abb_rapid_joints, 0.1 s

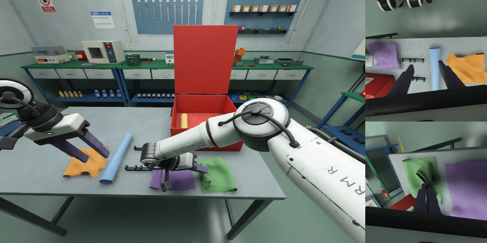R joints 95 -14 -125 74 -92 103 -80, 457 -90 841, 20 -72 -66, 34 68 -65, 4. L joints 114 73 -106 112 -77 80 -136, 432 310 966, 13 -20 -97, -8 97 -22, 70. Torso joints 332. Base. Head 0 36. Camera 157 0 1317, 81 0 -59, 0 -100 0
T_ROB_R: MoveAbsJ [94.8,-13.6,-125.1,74.2,-92.0,102.5,-80.1], vmax, fine, tool0;
T_ROB_R: g_MoveTo 3.7;
T_ROB_L: MoveAbsJ [113.6,73.1,-106.0,112.1,-76.7,80.3,-136.5], vmax, fine, tool0;
T_ROB_L: g_MoveTo 70.0;
Set_torso [332.2];
Set_base [0.0,0.0,0.0];
Set_head [0.1,36.1];

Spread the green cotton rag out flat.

T_ROB_R: MoveAbsJ [94.0,-14.3,-125.6,73.1,-92.2,102.6,-80.3], vmax, fine, tool0;
T_ROB_R: g_MoveTo 18.7;
Set_base [0.1,0.0,0.0];
Set_head [0.1,36.2];
